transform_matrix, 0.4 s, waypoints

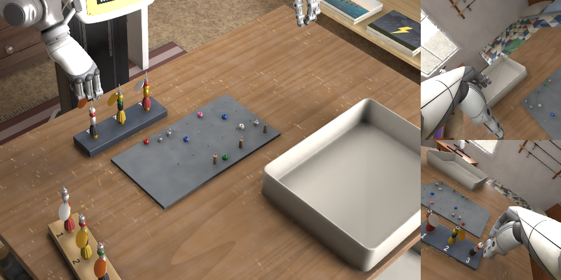R 541 -312 154, 2 7 -100, 99 13 2, 0, tips 18 40 122, 19 62 124, 7 47 75, -11 44 67. L 678 135 323, 0 0 -100, -100 0 0, 104, tips 9 10 133, 25 -112 135, 6 -113 135, -11 -113 131. Camera 1686 -809 1203, -58 43 -69, 56 83 5
right matrix: -0.134 0.991 0.015 0.541 0.989 0.133 0.073 -0.312 0.070 0.025 -0.997 0.154; gripper: 0.000; thumb: 0.018 0.040 0.122; index: 0.019 0.062 0.124; middle: 0.007 0.047 0.075; ring: -0.011 0.044 0.067
left matrix: 0.000 -1.000 -0.003 0.678 -1.000 0.000 0.002 0.135 -0.002 0.003 -1.000 0.323; gripper: 0.104; thumb: 0.009 0.010 0.133; index: 0.025 -0.112 0.135; middle: 0.006 -0.113 0.135; ring: -0.011 -0.113 0.131

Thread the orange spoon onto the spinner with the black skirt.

right matrix: -0.137 0.990 0.013 0.541 0.988 0.136 0.071 -0.309 0.068 0.022 -0.997 0.154; thumb: 0.018 0.043 0.121; index: 0.019 0.059 0.122
left matrix: 0.000 -1.000 -0.002 0.678 -1.000 0.000 0.002 0.135 -0.002 0.002 -1.000 0.323
